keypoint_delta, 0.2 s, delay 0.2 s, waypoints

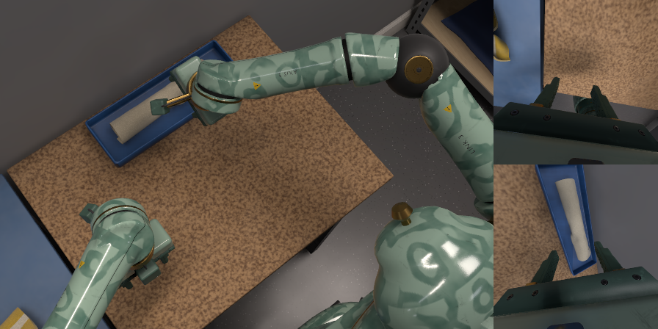R -50 996 502, -28 89 37, -55 -46 69, 68. L -110 1005 179, 5 100 -6, 79 0 61, 61. Base. Camera 1138, 6 94 35, 100 -6 0

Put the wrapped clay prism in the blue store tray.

R513481490502501498501503499 L499500502502500496502499496 B500500500
